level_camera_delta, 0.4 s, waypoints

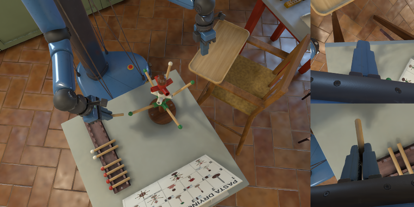R -219 918 322, 45 89 6, 20 -3 -98, 10. L 190 881 599, 13 95 -27, 39 -30 -87, 0. Base. Camera 1859, -3 93 38, 100 3 0

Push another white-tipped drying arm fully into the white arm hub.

R589412594479543514497 L500500500 B500500500
